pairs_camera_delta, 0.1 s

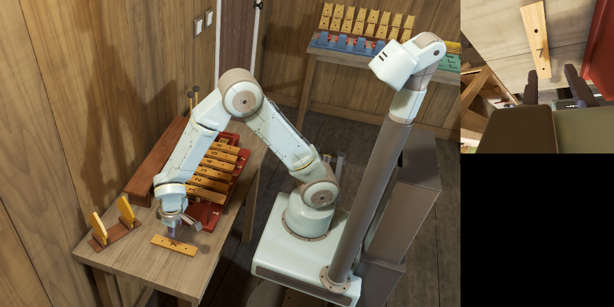R -178 242 1124, -6 78 62, 31 -58 76, 40. Base. Camera 979, 5 -78 -62

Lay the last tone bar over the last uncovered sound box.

position x=-7 y=+33 z=+11 rotation rx=-0.1 ry=+0.1 rz=-0.1 | base forward=+0 left=+0 turn_left=+0.0
